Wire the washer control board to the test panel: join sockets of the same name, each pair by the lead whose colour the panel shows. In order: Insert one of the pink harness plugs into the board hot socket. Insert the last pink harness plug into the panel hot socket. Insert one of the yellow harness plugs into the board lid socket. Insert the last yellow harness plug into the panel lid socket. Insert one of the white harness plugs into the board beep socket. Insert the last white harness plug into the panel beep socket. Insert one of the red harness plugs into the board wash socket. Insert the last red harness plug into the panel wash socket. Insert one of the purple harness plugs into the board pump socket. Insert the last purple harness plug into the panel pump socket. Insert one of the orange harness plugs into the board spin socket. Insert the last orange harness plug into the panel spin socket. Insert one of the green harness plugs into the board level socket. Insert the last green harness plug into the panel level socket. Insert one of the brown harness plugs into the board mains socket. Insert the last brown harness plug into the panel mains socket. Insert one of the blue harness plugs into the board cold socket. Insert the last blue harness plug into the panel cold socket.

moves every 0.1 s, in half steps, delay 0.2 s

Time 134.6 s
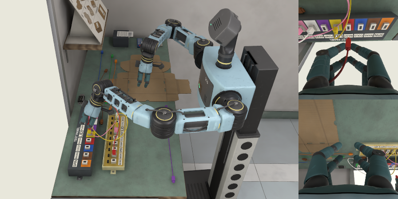C539 R498745584485599499503500400027t519478631i519522631m481522631r481478631e538704653 L435752508459591499502499400005t518510629i519489630m481495628r481505627e520703464

L496542498
L500524498
L502510500
hold
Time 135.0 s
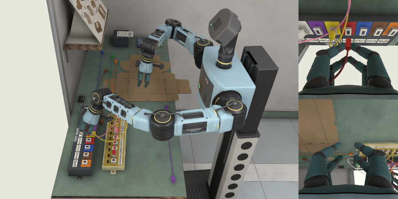C539 R499745584485599499503499400027t519478631i519522631m481522631r481478631e538704653 L434760508458591499503500400005t518510629i519489630m481495628r481505627e520707465

hold
hold
L502516498504500502500
L502528496508498502500
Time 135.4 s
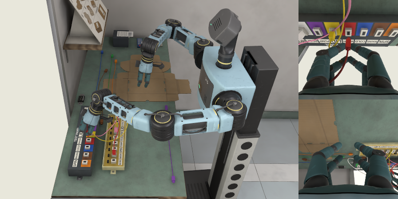C539 R499745584485599499503499400027t519478631i519522631m481522631r481478631e538704653 L434761508458591499503500400005t518510629i519489630m481495628r481505627e520708465

L502532496508498502500
L502528496
L500524498
L500522498
